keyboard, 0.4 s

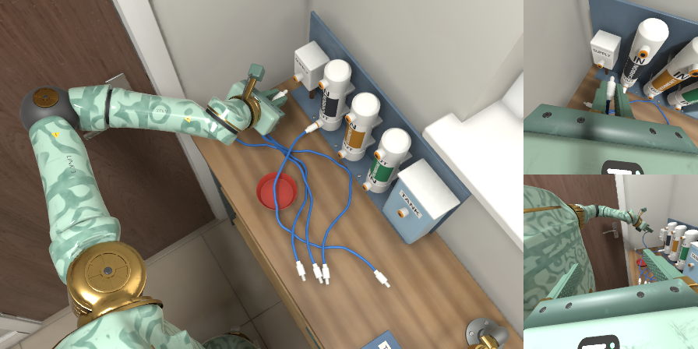R 103 736 -72, -61 7 79, 79 -3 61, 110. L -16 878 552, 48 63 62, 72 13 -68, 14. Base. Camera 1103, -5 92 39, 100 6 0

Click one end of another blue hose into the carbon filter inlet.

L> d41 r9 s1 i3 e13 l1 x14
